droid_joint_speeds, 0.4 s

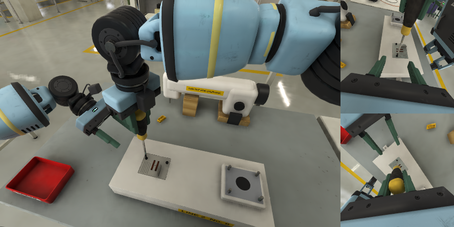R joints 129 -5 -96 81 -70 86 28, 418 109 230, 1 1 -100, 83 -55 0, 29. L joints 83 55 -69 95 132 -75 99, 447 182 138, -28 -80 -53, -95 32 1, 60. Torso joints 457. Base. Head 6 45. Camera 163 8 527, 71 7 -70, 10 -99 0

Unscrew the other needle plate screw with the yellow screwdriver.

[0.21, -0.04, -0.24, -0.01, 0.26, -0.19, 2.13, 1.00, 0.00, 0.00, 0.00, 0.00, 0.00, 0.00, 0.00, 0.46, 0.000, 0.000, 0.000, 0.000, 0.00, 0.00]
